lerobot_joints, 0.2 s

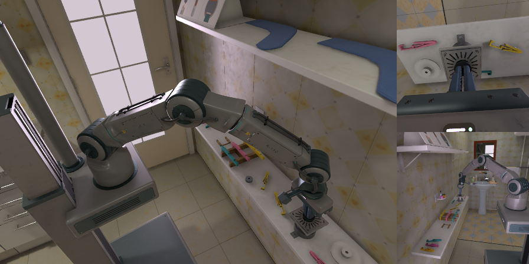R joints 50 58 5 67 3 49 -43, 536 -481 96, 15 -1 -99, 12 99 1, 4. Torso joints 491. Base. Camera 73 -727 768, 35 73 -59, 86 -50 -10
{"j1.pos": 49.7, "j2.pos": 58.2, "j3.pos": 4.6, "j4.pos": 66.7, "j5.pos": 2.7, "j6.pos": 48.9, "j7.pos": -42.5, "grip.pos": 3, "t1.pos": 490.8, "forward.pos": 0.0, "left.pos": 0.0, "turn_left.pos": 0.0}

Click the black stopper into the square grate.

{"j1.pos": 49.7, "j2.pos": 58.4, "j3.pos": 4.6, "j4.pos": 66.6, "j5.pos": 2.7, "j6.pos": 48.8, "j7.pos": -42.5, "grip.pos": 0, "t1.pos": 490.8, "forward.pos": -0.2, "left.pos": 0.0, "turn_left.pos": 0.0}
